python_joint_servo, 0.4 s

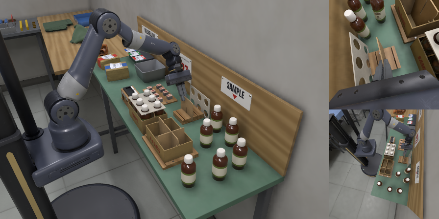R joints 5 44 73 -35 71 110, 553 -166 93, -11 -54 -84, -98 20 0, 2. Torso joints 420. Camera -135 -970 726, 49 68 -55, 79 -60 -5
arm.servo_j([0.089, 0.771, 1.266, -0.613, 1.245, 1.928])
arm.gripper.move(0.002)
torso.move(0.420)

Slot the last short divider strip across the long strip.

arm.servo_j([0.095, 0.683, 1.254, -0.603, 1.306, 1.835])
arm.gripper.move(0.000)
